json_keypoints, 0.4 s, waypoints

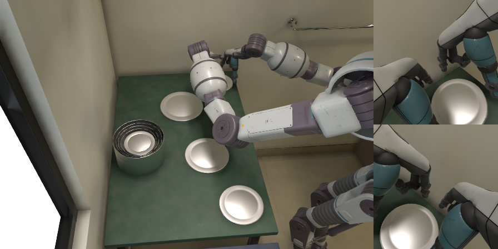R 745 -124 67, 7 15 -99, 92 -39 0, 85, tips 21 -13 152, 21 129 152, 9 55 93. L 797 -45 68, -12 -11 -99, -63 78 -1, 85, tips 21 13 152, 21 -130 153, 9 -54 93. Base. Camera -74 1024 1141, 48 -49 -72, -72 -70 0
{"right": {"points": [737.4, -141.9, 185.6, 697.0, -103.4, 67.1, 793.4, -144.7, 67.3], "thumb": [21.1, -13.2, 152.0], "index": [21.2, 129.5, 152.4], "middle": [8.7, 54.6, 93.3]}, "left": {"points": [811.2, -31.9, 186.6, 763.9, -3.8, 67.8, 829.4, -85.5, 68.5], "thumb": [21.0, 13.1, 151.5], "index": [21.3, -129.9, 152.6], "middle": [8.5, -54.1, 93.3]}, "base": [0.0, 0.0, 0.000]}

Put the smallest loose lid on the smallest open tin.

{"right": {"points": [737.7, -142.1, 131.4, 697.9, -104.0, 12.5, 794.2, -146.0, 13.3], "thumb": [21.2, -13.5, 152.2], "index": [21.3, 128.9, 153.0], "middle": [8.7, 54.6, 93.4]}, "left": {"points": [818.9, -35.2, 133.2, 772.3, -6.3, 14.3, 836.9, -88.8, 15.1], "thumb": [21.0, 13.0, 151.6], "index": [21.3, -129.0, 152.8], "middle": [8.6, -54.1, 93.4]}, "base": [0.1, 0.1, 0.000]}
